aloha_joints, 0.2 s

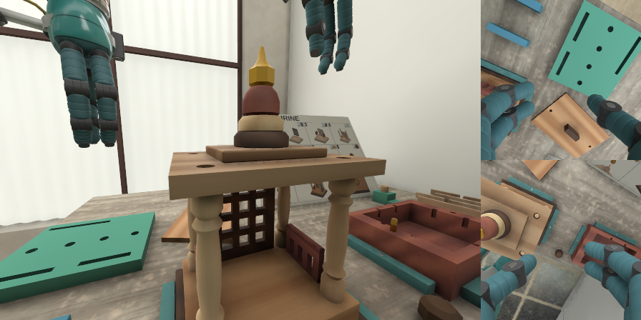R joints 145 71 -93 102 125 -96 111, 435 -168 315, 0 0 -100, 64 -77 0, 50, tips 0 -34 146, 12 32 147, -12 33 147. L joints 112 65 -67 110 -74 98 107, 448 148 203, 0 0 -100, 82 58 0, 55, tips 0 36 145, 12 -35 147, -12 -35 147. Torso joints 425. Base. Camera 194 -13 199, 98 -14 -14, -14 -99 0
[1.960, 1.141, -1.163, 1.918, -1.294, 1.705, 1.864, 0.43, 0.000, 0.036, 0.145, 0.012, -0.035, 0.147, -0.012, -0.035, 0.147, 2.523, 1.239, -1.618, 1.786, 2.175, -1.671, 1.929, 0.39, 0.000, -0.034, 0.146, 0.012, 0.032, 0.147, -0.012, 0.033, 0.147, 0.425, 0.000, 0.000, 0.000]

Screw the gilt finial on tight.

done
